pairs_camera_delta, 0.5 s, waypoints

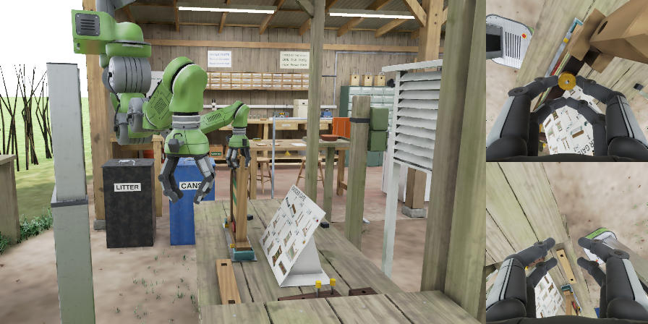R -122 74 864, 0 98 19, -99 -3 16, 34, tips 19 -25 147, 18 25 147, -18 24 146, -18 -25 147. L -18 25 1751, -1 98 18, 80 -10 60, 22, tips 19 18 146, 18 -19 146, -18 -7 141, -18 5 141. Base. Camera 1364, 1 -98 -18

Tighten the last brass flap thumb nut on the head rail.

R: position x=+0 y=+0 z=+0 grip=+1 index index_x=+0 index_y=+0 index_z=+0 middle middle_x=+0 middle_y=+0 middle_z=+0 ring ring_x=+0 ring_y=+1 ring_z=+0 | L: position x=-17 y=+0 z=-3 rotation rx=-0.5 ry=+54.1 rz=+9.9 grip=-15 thumb thumb_x=-1 thumb_y=-8 thumb_z=-2 index index_x=+0 index_y=+11 index_z=-3 middle middle_x=+0 middle_y=-1 middle_z=+2 ring ring_x=+0 ring_y=+1 ring_z=+1 | base forward=+0 left=+0 turn_left=+0.0
